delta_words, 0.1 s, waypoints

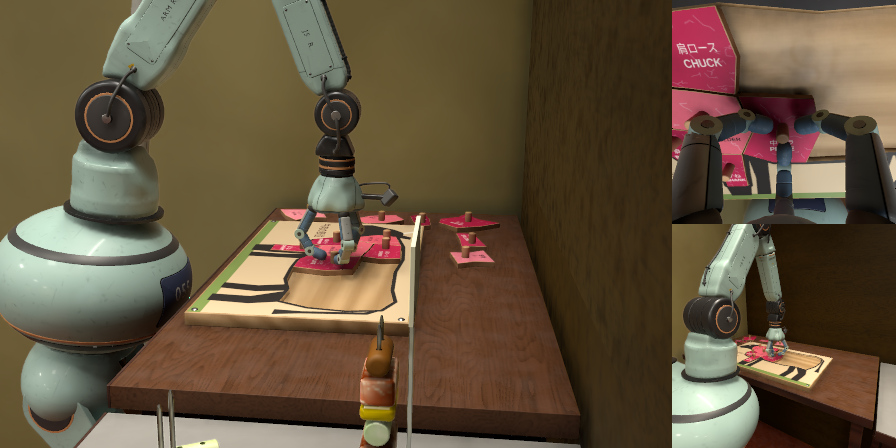R -2 397 1348, -2 100 1, -65 -1 -76, 27, tips 0 -22 133, 18 11 132, -18 11 133. Base. Camera 424, 0 24 97, 100 0 0

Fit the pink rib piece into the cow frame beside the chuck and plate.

R right 1 up 12 away 1 open 1t500500500i501501500m500499500 B500500500
